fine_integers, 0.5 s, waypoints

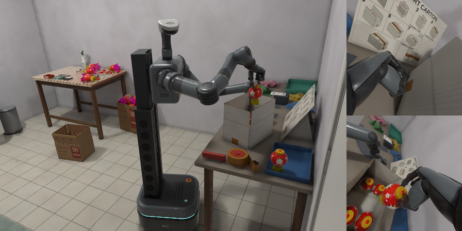R 581 -78 353, 13 -12 -98, 75 66 1, 22, tips 16 18 123, 26 69 125, 6 44 64, -14 43 56. L 662 104 95, -21 -88 -43, -97 12 23, 0, tips 23 -44 81, 24 -47 124, 6 -44 75, -13 -41 67. Base. Camera 325 -1570 820, -15 90 -40, 99 14 -5
58141,-7788,35297,12268,27053,-907,2200,1622,1812,12342,2550,6876,12455,560,4448,6361,-1358,4292,5597,66153,10357,9511,14920,-14559,6706,0,2348,-4375,8054,2351,-4744,12393,560,-4374,7519,-1314,-4059,6657,0,0,0

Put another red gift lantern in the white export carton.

59435,-8486,18477,10061,28021,-629,731,2161,4677,11645,2353,4200,11453,560,4449,6353,-1342,4248,5635,66150,10244,9500,14925,-14562,6700,0,2356,-4428,8007,2382,-4595,12387,560,-4348,7537,-1303,-4029,6721,2,-2,-2
